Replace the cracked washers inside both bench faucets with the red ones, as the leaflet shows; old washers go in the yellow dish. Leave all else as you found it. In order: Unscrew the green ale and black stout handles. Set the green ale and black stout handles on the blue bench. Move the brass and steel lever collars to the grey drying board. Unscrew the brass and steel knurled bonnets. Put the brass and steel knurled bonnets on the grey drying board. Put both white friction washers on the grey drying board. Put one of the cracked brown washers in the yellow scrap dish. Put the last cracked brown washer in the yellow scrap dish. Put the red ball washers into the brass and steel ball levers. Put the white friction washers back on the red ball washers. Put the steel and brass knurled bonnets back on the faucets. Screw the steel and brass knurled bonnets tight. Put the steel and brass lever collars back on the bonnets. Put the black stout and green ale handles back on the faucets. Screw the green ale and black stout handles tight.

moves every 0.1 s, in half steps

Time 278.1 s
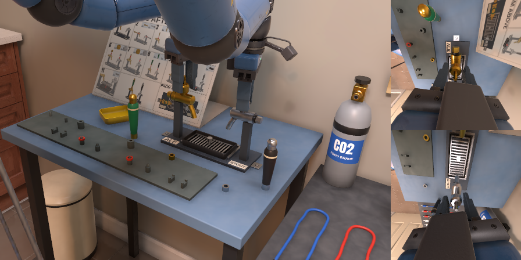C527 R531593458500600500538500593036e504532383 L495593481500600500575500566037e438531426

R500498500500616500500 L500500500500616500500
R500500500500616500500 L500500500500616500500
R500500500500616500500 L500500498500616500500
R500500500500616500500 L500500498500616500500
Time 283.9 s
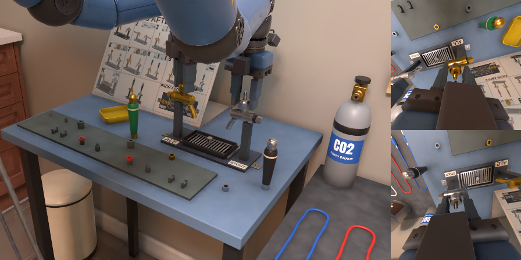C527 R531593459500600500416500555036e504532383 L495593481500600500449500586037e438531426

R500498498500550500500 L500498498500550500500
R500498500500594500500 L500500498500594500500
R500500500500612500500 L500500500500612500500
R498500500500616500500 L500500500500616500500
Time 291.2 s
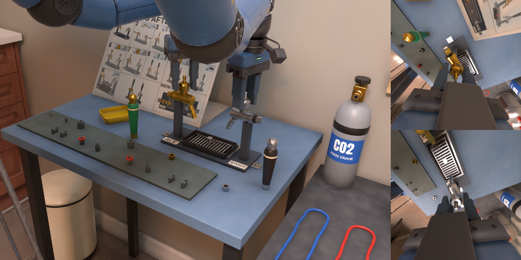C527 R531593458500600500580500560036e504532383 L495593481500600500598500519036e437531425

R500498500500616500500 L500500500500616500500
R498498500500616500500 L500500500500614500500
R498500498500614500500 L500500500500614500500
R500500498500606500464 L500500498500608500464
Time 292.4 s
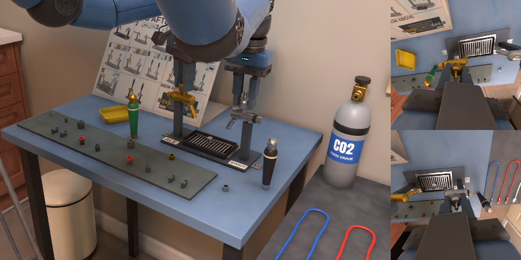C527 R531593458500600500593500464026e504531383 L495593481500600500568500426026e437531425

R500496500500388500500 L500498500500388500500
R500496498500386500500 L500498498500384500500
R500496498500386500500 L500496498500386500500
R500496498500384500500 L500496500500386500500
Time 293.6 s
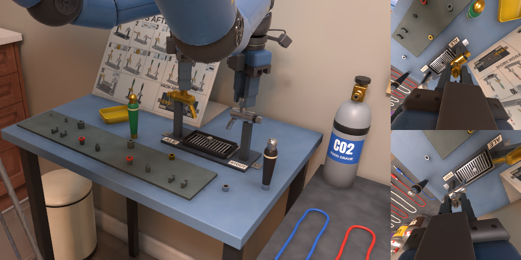C527 R531592459500600500436500577026e504531383 L495592481500600500477500597026e438531425

R500502498500434500500 L500500500500434500500
R500500500500478500500 L498500500500478500500
hold
hold
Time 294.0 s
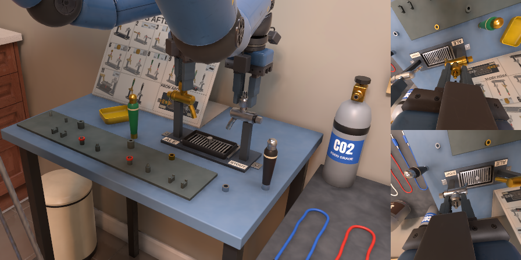C527 R531592459500600500416500555026e504532383 L495592481500600500449500586026e437531425

R498478498 L500478498
R498456498 L500460498
R500448498500506500500 L500452498
R498450496500516500500 L498452498500506500500
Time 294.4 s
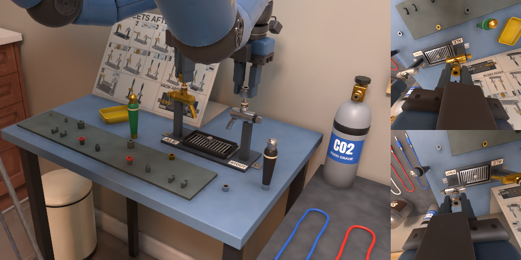C527 R531584458500600500418500557026e504532383 L495585481500600500450500586026e437531425

R492456492500540500500 L494456494500528500500
R482466484498566500500 L488462486500550502500
R470482470498578502500 L478476474500562502500
R462500460500582500500 L468492466500568500500
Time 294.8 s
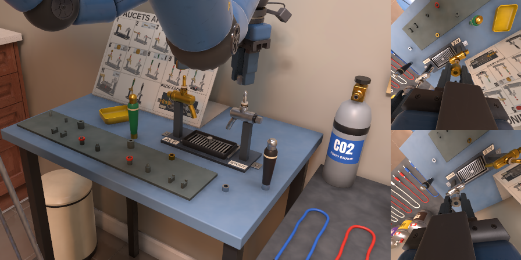C527 R527577455500600500449500586026e502535380 L492577478500600501480499598026e436534423

R462518460500582500500 L464512460498570500500
R464530464500582500500 L464528460498572500500
R470538470500582500500 L468538464500574500500
R474540474500582500500 L472542470500574500500
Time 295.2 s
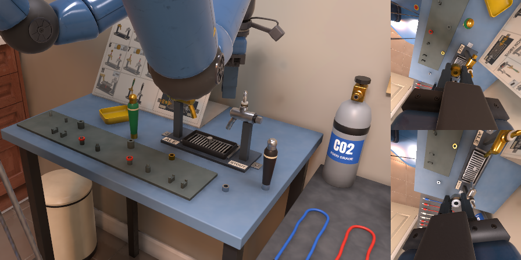C527 R519583447501600500510500599026e497542372 L484582470501600500535500594026e428542416

R476544476500582502500 L476546474500574500500
R476548476500584502500 L478550474500574502500
R480550478500584500500 L480552476500574500500
R484552482500582500500 L482554480500574500500
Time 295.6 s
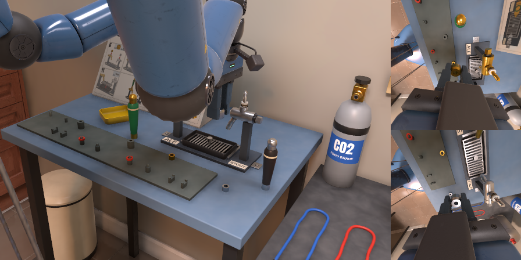C527 R514594442500600500567500574026e494547365 L480593464500600500580500560026e422547410

R486556486500582500500 L486558486500574500500
R488556490500582500500 L490560488500574500500
R490560492500584500500 L492562492500574500500
R494560494500584500500 L494564494500574500500
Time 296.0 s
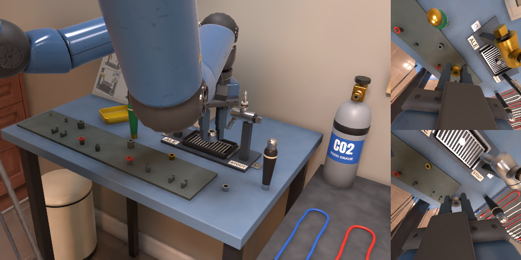C527 R511607439500600500598500519026e492548362 L477607462500600500600500507026e419549407

R496560494500582500500 L496564494500574500500
R496560496502580500500 L498562496500572498500
R498558498502572500500 L498558498500560498500
R500554498500560500500 L498552500500544500500
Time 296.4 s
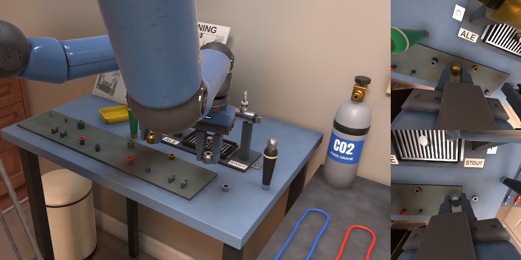C527 R511621439500600500592500461026e492548362 L476621461500600500590500456026e419549407

R500542500500534500500 L500538500502524500500
R500528500502510500514 L500524500502508500515
R500514498 L498512498
R498504498500500500500
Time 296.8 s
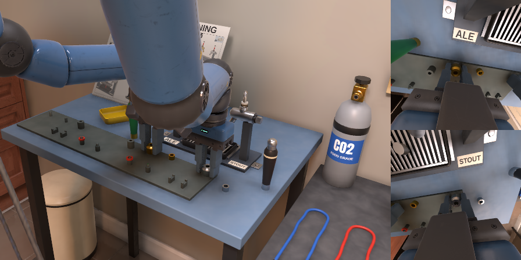C527 R511627439500600500585500447028e492548363 L476627461500600500584500446026e420549407

L500502498
R500498500
hold
hold
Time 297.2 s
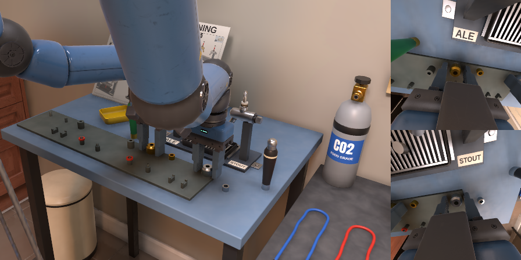C527 R511627438500600500585500447040e492548363 L476628461500600500585500447041e420549407

hold
R500480500500500500488 L498478500500500500488
R502458502 L500458502
R510438510 L510440510
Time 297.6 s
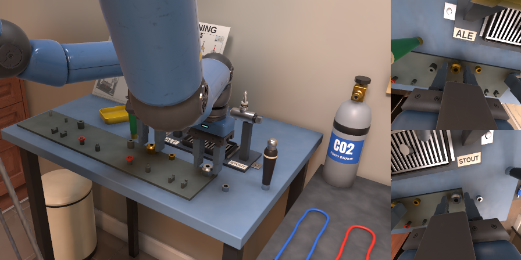C527 R511623439500600500585500447040e492548362 L476623461500600500585500447041e419549407

R520428520 L518428520
R530422530 L528420530
R536420536 L534420538
R540420542 L538420542
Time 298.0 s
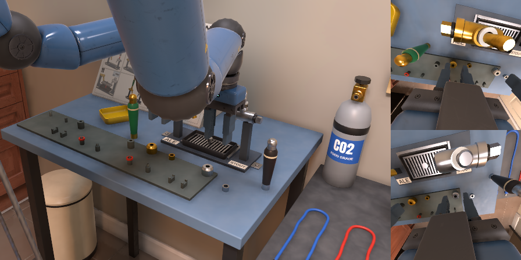C527 R517606445500600500585500447029e495545367 L482606467500600501585500447029e424546412

R542420544 L540420544
R542420544 L540420544
R542426540 L538424542
R538438536 L534438536
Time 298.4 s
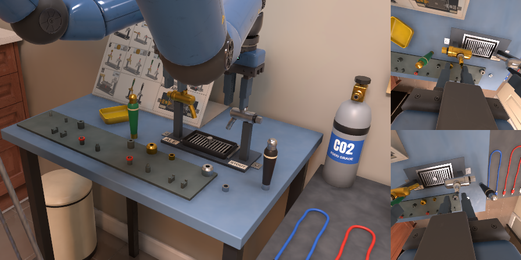C527 R526589454500600500585500447028e501536378 L491589477500600500585500447029e433536421

R530456530 L528456530
R518486516 L516486518
R506512506 L506512506
R500520502 L500520500
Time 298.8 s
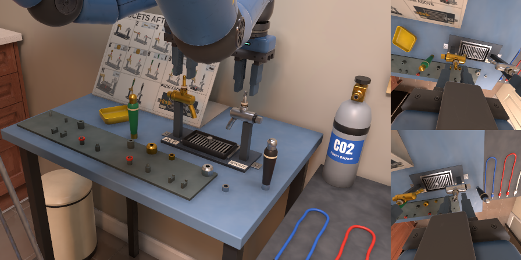C527 R531585458500600500585500447028e504531383 L495585481500600500585500447029e438531425

R498516500 L500516500
R498512498 L500512500
R500508500 L500506500
hold
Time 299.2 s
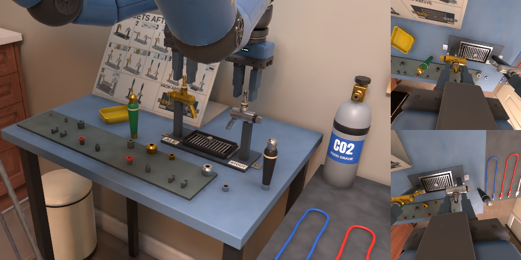C527 R531588458500600500585500447028e504531383 L495588481500600500585500447029e438531425

hold
hold
hold
hold
R500508498 L500510498
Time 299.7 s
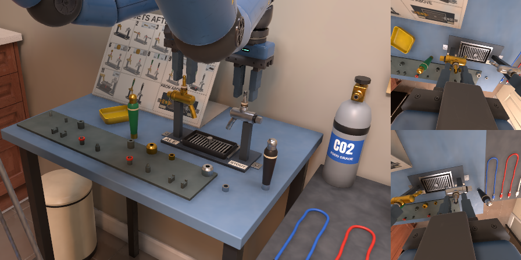C527 R531588459500600500585500447028e504531383 L495588481500600500585500447029e438531425

R500516498 L500518500
R500516500 L500516500
R500510500 L500508500
L500504500
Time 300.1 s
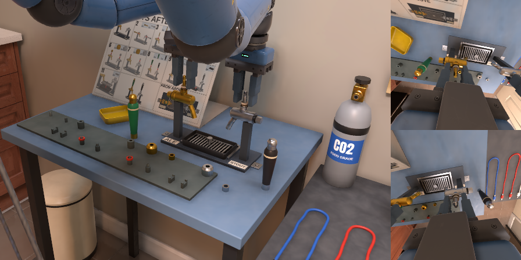C527 R531591458500600500585500447028e504532383 L495591481500600500585500447029e438531425

hold
hold
R500500500500500500472 L500500498500500500472
hold
L500500500
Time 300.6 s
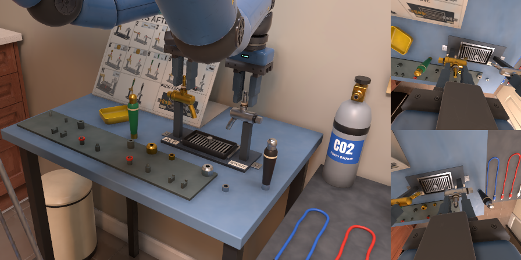C527 R531591458500600500585500447028e504531383 L495591481500600500585500447029e438531425

hold
hold
hold
hold
hold
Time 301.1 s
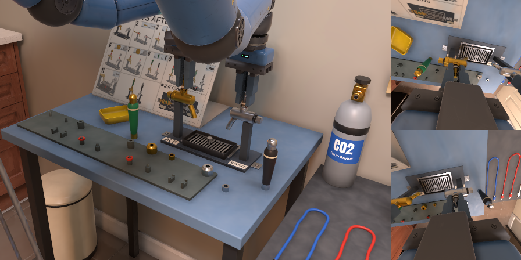C527 R531591458500600500585500447015e504531383 L495591481500600500585500447015e438531426

R498478500 L500478500
R498456500 L498458498
R498448498 L496448496
R494452492 L494452494
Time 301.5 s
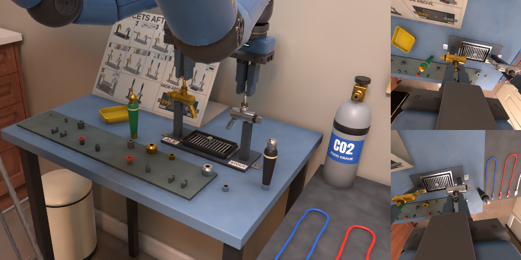C527 R531584459500600500585500447015e504532383 L495584481500600500585500447015e437531425

R484474482 L486474482
R472502468 L474502468
R462534454 L462534454
R452558446 L454558444
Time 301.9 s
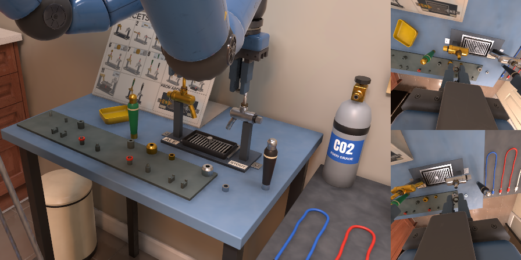C527 R525584452500600500585500447015e500538377 L490584475500600500585500447015e432538420

R450570444 L452572442
R452574446 L454576444
R454578450 L458578448
R456582452 L460582452
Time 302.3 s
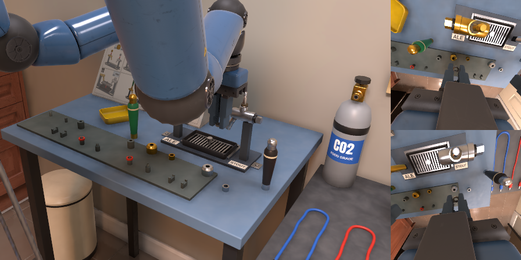C527 R514600440500600500585500447015e493548363 L479600463500600500585500447015e421548408

R462584456 L462586456
R466588460 L466588460
R476584472 L476584470
R484578482 L486578482
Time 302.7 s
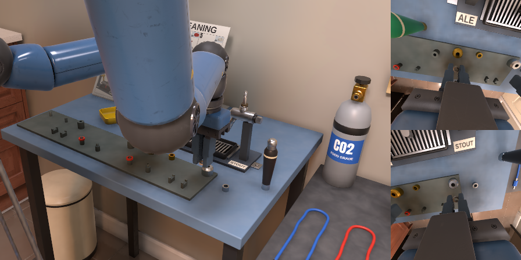C527 R507619432500600500585500447015e489552354 L472620454500600500585500447015e413553401

R492556492 L496556494
R500534498500500500513 L500532498500500500513
R502514502 L500514500
hold
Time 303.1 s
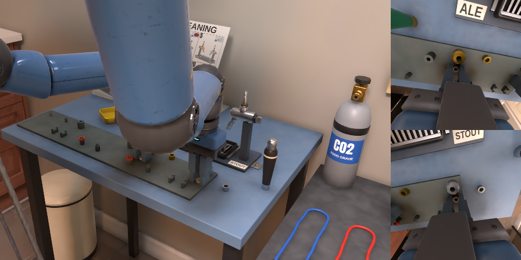C527 R506628431500600500585500447022e489552355 L471628453500600500585500447015e413553401

hold
hold
R500500500
hold
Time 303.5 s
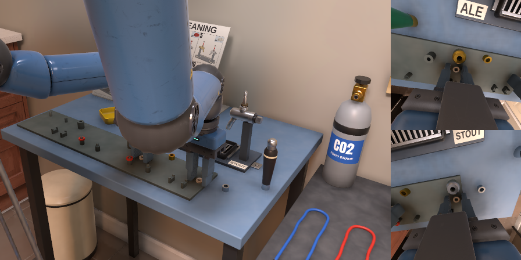C527 R506628431500600500585500447028e489552355 L471628453500600500585500447028e413553401

hold
hold
R500486500 L504472500500502498500
R502472498 L512444502500506498500
R504460494 L526426502502510498500
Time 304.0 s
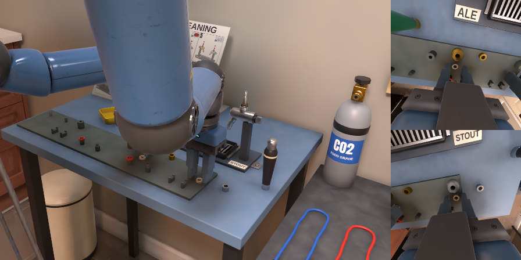C527 R506625431500600500585500447028e489552354 L472622453501600500583500445028e413553400

R508454486 L544418504502512498500
R516454476 L560420506502514498500
R524458470 L570428508502518498500
R528466464 L578436508502522498500
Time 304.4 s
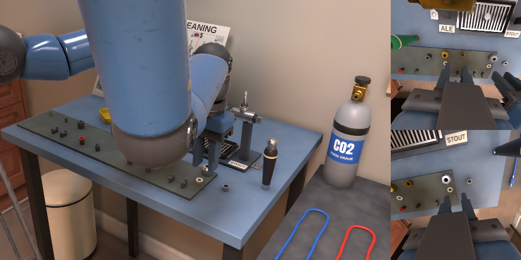C527 R509615426500600500585500447028e489554349 L485605455503600502577499436028e421550404

R530474460 L584440508502522496500
R528484462 L586444508504520496500
R522490470 L586448508504518498500
R516494476 L588450508502520496500
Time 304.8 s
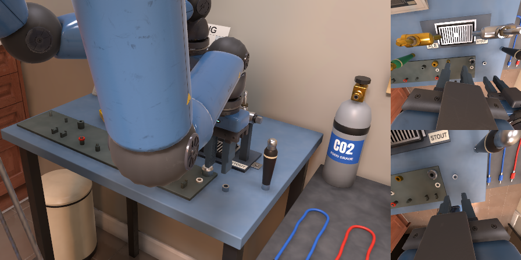C527 R515611418500600500585500447028e489555343 L504593456505600504565500424028e435541410

R512496482 L590452510502522496500
R510498488 L590456510504522496500
R508502492 L586462508504520496500
R504504494 L572476506502514496500
